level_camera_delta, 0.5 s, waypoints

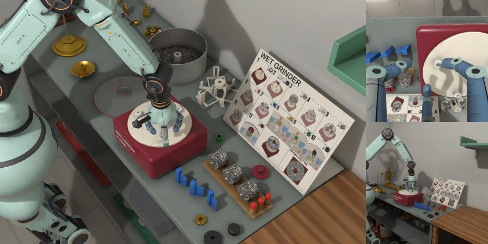R -58 1193 1077, 5 100 5, -10 -5 99, 62, tips 0 -39 147, 34 19 146, -34 20 147. Base. Camera 1365, 0 73 69, 100 0 0

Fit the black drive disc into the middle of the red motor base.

R568526356531540490500t500500500i501500500m500500500
